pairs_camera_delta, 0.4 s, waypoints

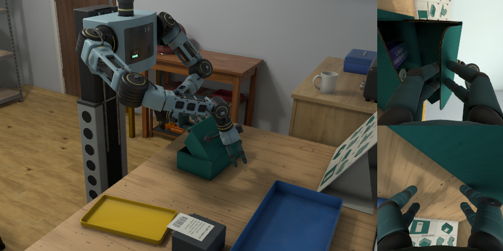R 183 109 1484, 36 77 52, -11 -52 85, 74, tips 18 -48 131, 19 42 132, -19 48 131, -19 -48 131. L 45 -8 1588, 74 25 -62, -2 -92 -40, 0, tips 18 17 128, 19 3 129, -19 -1 129, -19 14 128. Base. Camera 798, 3 -91 -42

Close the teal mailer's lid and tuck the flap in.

R: position x=-1 y=+0 z=+4 rotation rx=+0.0 ry=-0.7 rz=-0.2 grip=+28 thumb thumb_x=+0 thumb_y=+0 thumb_z=+0 index index_x=+0 index_y=+28 index_z=-7 middle middle_x=+0 middle_y=+0 middle_z=+0 ring ring_x=+0 ring_y=+0 ring_z=+0 | L: position x=+2 y=+3 z=-1 rotation rx=+0.7 ry=-1.0 rz=+0.9 thumb thumb_x=-1 thumb_y=+0 thumb_z=+0 index index_x=+0 index_y=-1 index_z=+0 middle middle_x=+0 middle_y=+0 middle_z=-1 ring ring_x=+0 ring_y=-1 ring_z=+0 | base forward=+0 left=+0 turn_left=+0.0
